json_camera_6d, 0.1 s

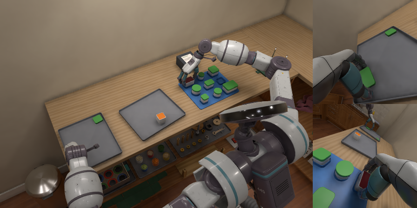R 214 -156 1710, 2 65 76, -87 39 -30, 61, tips 21 18 153, 33 99 154, 9 99 154. L -411 292 1369, 1 65 76, 67 56 -49, 81, tips 22 -7 153, 34 -108 154, 9 -109 154. Base. Camera 1248, -1 -65 -76
{"right": {"position": [0.214, -0.156, 1.710], "rotation": [0.488, 0.660, -0.572, -0.873, 0.386, -0.300], "gripper": 0.061, "thumb": [0.021, 0.018, 0.153], "index": [0.033, 0.099, 0.154], "middle": [0.009, 0.099, 0.154]}, "left": {"position": [-0.411, 0.292, 1.369], "rotation": [0.741, -0.515, 0.431, 0.671, 0.558, -0.488], "gripper": 0.081, "thumb": [0.022, -0.007, 0.153], "index": [0.034, -0.108, 0.154], "middle": [0.009, -0.109, 0.154]}, "base": [0.000, 0.000, 0.000]}

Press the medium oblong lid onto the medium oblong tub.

{"right": {"position": [0.214, -0.157, 1.710], "rotation": [0.488, 0.659, -0.572, -0.873, 0.386, -0.299], "gripper": 0.046, "thumb": [0.022, 0.046, 0.148], "index": [0.032, 0.085, 0.153], "middle": [0.008, 0.086, 0.152]}, "left": {"position": [-0.411, 0.293, 1.370], "rotation": [0.741, -0.515, 0.430, 0.671, 0.556, -0.491], "gripper": 0.078, "thumb": [0.022, -0.010, 0.153], "index": [0.033, -0.106, 0.154], "middle": [0.009, -0.107, 0.155]}, "base": [0.000, 0.000, 0.000]}
